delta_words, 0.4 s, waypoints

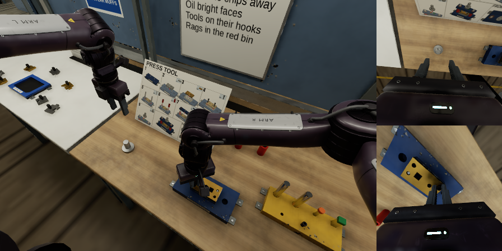R 23 596 260, 0 100 0, -95 0 -30, 12. L -250 446 475, 0 100 0, 86 0 -51, 49. Base. Camera 668, 0 75 66, 100 0 0

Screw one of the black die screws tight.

R left 1 near 1 ccw 1 open 14 L right 0 B500500500
